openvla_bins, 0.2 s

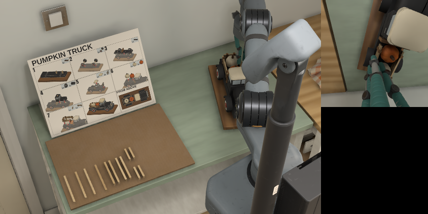R 320 -179 2069, 2 67 74, -42 68 -61, 17. Base. Camera 1519, -2 -68 -73

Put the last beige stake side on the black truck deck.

127 120 119 128 128 128 34 128 128 128
